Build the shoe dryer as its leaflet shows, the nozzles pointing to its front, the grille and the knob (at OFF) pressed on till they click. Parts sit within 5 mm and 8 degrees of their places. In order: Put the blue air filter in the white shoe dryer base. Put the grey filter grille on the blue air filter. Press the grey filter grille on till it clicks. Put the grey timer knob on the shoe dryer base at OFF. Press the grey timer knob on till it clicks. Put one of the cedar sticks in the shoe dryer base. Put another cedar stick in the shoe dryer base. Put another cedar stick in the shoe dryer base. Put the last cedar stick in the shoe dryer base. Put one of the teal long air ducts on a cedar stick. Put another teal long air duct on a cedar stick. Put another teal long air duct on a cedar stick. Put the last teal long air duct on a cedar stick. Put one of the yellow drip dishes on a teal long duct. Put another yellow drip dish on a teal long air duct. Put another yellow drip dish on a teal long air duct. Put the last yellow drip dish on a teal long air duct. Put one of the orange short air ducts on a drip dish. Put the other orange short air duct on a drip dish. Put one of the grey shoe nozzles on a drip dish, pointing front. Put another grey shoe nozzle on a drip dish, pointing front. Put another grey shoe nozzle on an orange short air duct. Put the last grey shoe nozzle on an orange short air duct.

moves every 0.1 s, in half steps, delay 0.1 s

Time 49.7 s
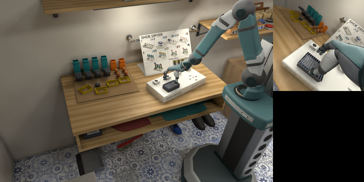C538 R557708547486598489433499574069t515505624i524589626m507589626e622581509

R481502507510480490500
R481500507510482490500
R483500507508482490500
R483500509509482492500
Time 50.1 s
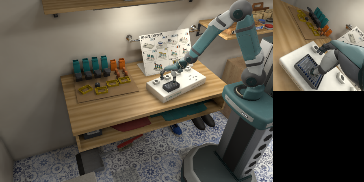C538 R553709549495600495422499563069t515505624i524589626m507589626e620582510

R487504506509484492500
R490512504505490495500
R496520501504494497500
R500526500
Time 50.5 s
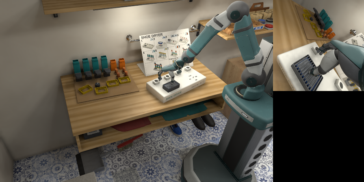C538 R550710551500600500416500555070t516504624i524589626m507589626e617584512

R504536497500500500500
R506546497t499503501
R508548497
Rt500505501
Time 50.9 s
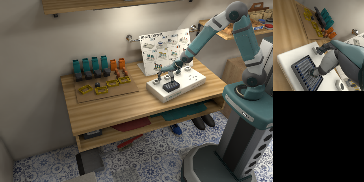C538 R550711551502600498416503555071t515502624i524589626m507589626e616585513

hold
Rt501505502
R508534499t501506502
R506516499
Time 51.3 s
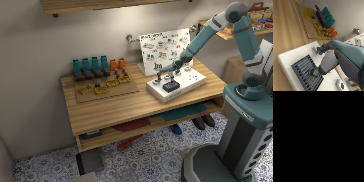C538 R550711550504600497417505555070t514503624i524589626m507589626e616585513

R504498501
R502482502
R500476502t500504500
R500482502t500499499
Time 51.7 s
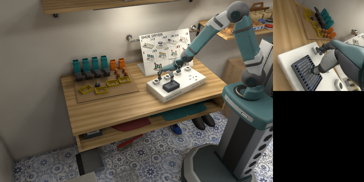C538 R550708550501600499416501555065t515509626i524589626m507589626e619583511

R500494500t500497499
R500500500
hold
R500490500
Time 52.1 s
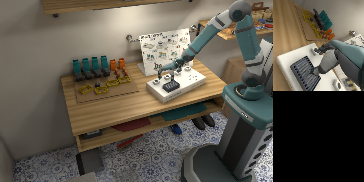C538 R550707551500600500416500555067t515506625i524589626m507589626e619583510

R500474500
R502468512504496499500t500511500i500489500m500488500
R504474534512490498500
R504494556519486495500t500500499i500499500m500498500
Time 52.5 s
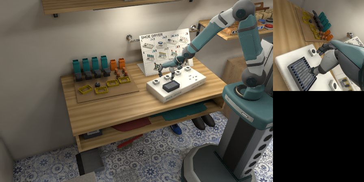C538 R551702554501600504415498552052t515513625i524580626m507580626e623581509

R504514570523482492500t501512498i500495499m499494498
R507528576527480491500t500503500i500497500m500498500
R507528578529480491500t501514499i499492499m500491498
R507526576527480489500t500499500i500499500m500500501
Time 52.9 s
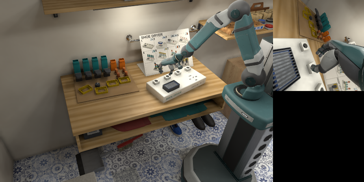C538 R552706570505597523408495539041t516520624i523576625m507575625e618585516

R507524576526480487500t499497500m500501500
R506524572527482489500
R508522568525482490500
R508518556521486490500m500501500
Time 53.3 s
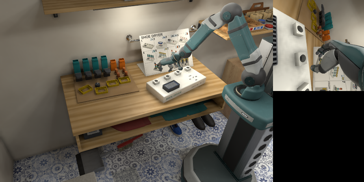C538 R553711586509590542403498525044t515518624i524577625m507576625e615591525

R505514540515490493500
R504508524510494496500
hold
hold
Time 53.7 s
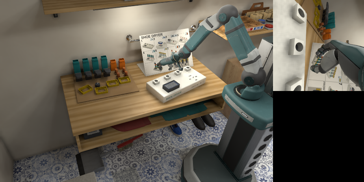C538 R554713592510587549402500520044t515517624i524577625m507577625e613593528

hold
B502500500
B507500500
B515500500
B523500500
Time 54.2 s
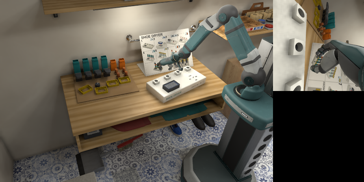C538 R553713592510587549402500520044t515517624i524577625m507577625e612593527

B531500500
B539500499
B545500499
B551500499
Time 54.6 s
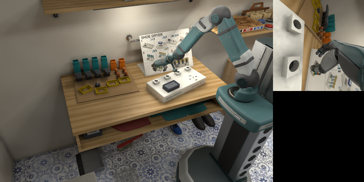C538 R542713587510587549402500520044t515517624i524577625m507577625e601593523

B557500500
B562500499
B565500499
B568500499
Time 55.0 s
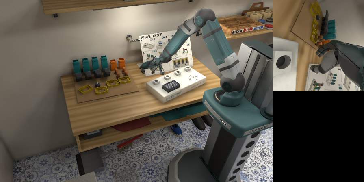C538 R516713577510587549402500520044t515517624i524577625m507577625e572593511

B570500500
B572500499
B572500499
B572500499
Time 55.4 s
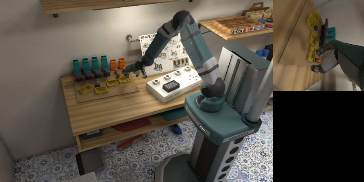C538 R488713566510587549402500521044t515517624i524577625m507577625e543593500

B570500499
B568500499
B564500499
B560500500
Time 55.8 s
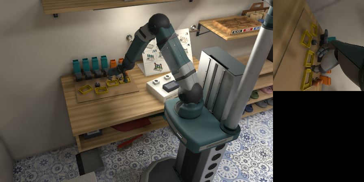C538 R460713555510587549402500521044t515517624i524577625m507577625e516593490

B555500500
B550500500
B544500499
B537500499
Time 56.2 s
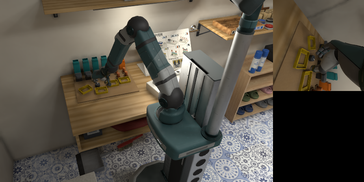C538 R439713547510587549402500521044t515517624i524577625m507577625e496593482

B529500500
B522500500
B514500500
hold
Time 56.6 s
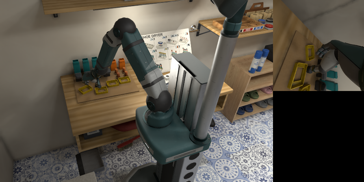C538 R428713543510587549402500521044t515517624i524577625m507577625e486593478

hold
hold
hold
hold
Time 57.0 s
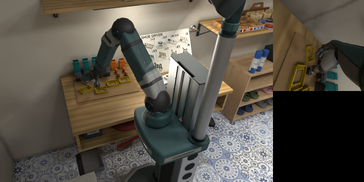C538 R427713543510587549402500521044t515517624i524577625m507577625e486593478

hold
hold
R504506513500502500500
R509512529500506500500
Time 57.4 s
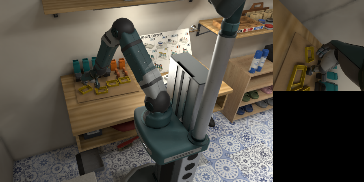C538 R427713543510587549402500521044t515517624i524577625m507577625e486593478

R514518548500508500500
R517522562500510500500
R520524566500512500500
R519524562498512500500
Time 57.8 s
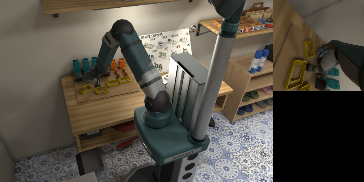C538 R430717554514587548404500528044t515517624i524577625m507577625e485599486

R514518548500508500500
R510512533500506500500
R507506517
hold
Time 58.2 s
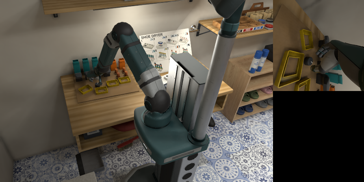C538 R433720562516587546406500533044t515517624i524577625m507577625e485602490

hold
hold
R500516500
R500532500502498500500
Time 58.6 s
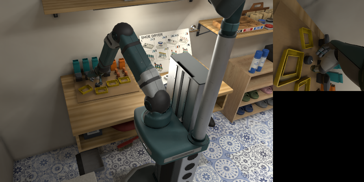C538 R434722563517587546406500533044t515517624i524577625m507577625e485603491

R500538500
R500532500
R500518500
hold
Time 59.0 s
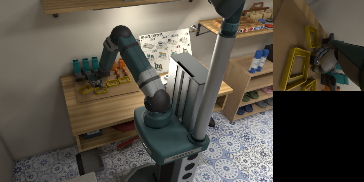C538 R434728563516587547406500533044t515517624i524577625m507577625e483608493

hold
Rt500506500i500494500m500494500
Rt500503500i500499500m500499500
Rt501514498i500494499m500494498
R500500500t500503500i500495500m500495500
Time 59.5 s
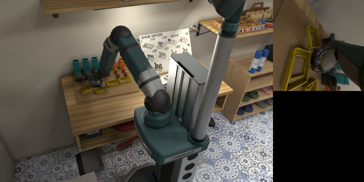C538 R434728563516587547406500533038t515521624i524573625m507574625e483608493

Rt500502501i500496501m500496501
Rt500503500i500499500m500499500
Rt502519495i499494498m500495498
Rt504531488i498488496m499489495
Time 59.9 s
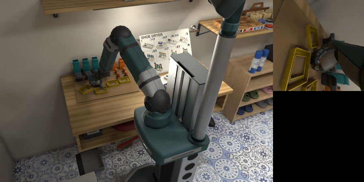C538 R433728563516587547406500533031t515524624i524570626m507570625e483608493

Rt504532487i498485495m499486494
Rt503532487i498482495m499483494
Rt503530488i498481495
hold
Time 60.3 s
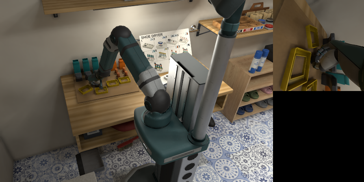C538 R434728563516587547406500533027t516529623i524571625m506570624e483608493

Rt503531487
R500498500
R500482500
R500460500
R497432496
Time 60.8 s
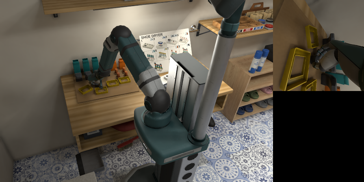C538 R433726563516587547406500533026t515529623i524570625m505569624e484605492

R488418490500498500500t503530488i498482495m500486495
R464436468500492500500t503529489
R440466446498486500500
R423484432498482500500t504527490i497484496m501487495
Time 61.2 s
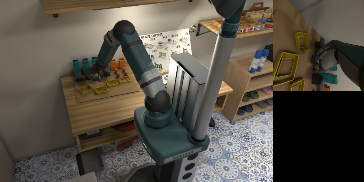C538 R430713560515587548405500530025t515529623i525570625m505569625e486598486

R421490429498482500500t504525490m501488495
R420492427498482502500t504524491
R418494425500482502500t503523492i498484496m500489496
R418494425500480502500t503520493i498486496m500490496
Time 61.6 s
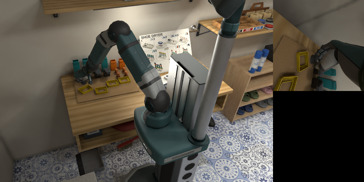C538 R411710544507587548401499516026t515529623i524571626m506569625e480597477

R418494425498482500500t502517495i498487497m500492497
R418494425498482500500t502514496i497489497m500493497
R418494425498482500500t503517495i497488497m500492497
R418494425500482502500
